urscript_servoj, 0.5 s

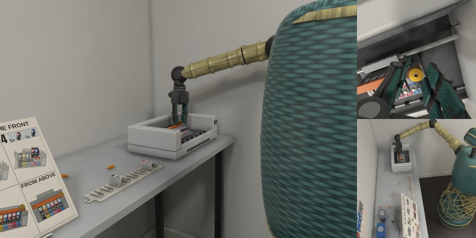R joints 117 56 48 81 109 74 -130, 817 -541 114, 0 1 -100, -55 -83 -1, 32. Torso joints 595. Base. Camera -9 667 409, 56 -81 -20, -82 -57 -2
servoj([2.0452, 0.9811, 0.8376, 1.4050, 1.8946, 1.2939, -2.2751])
rq_move(182)
set_torso([0.595])
set_base([0.000, 0.000, 0.0000])

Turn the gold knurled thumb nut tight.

servoj([2.0443, 0.9830, 0.8393, 1.4089, 1.8884, 1.2924, -2.3149])
rq_move(222)
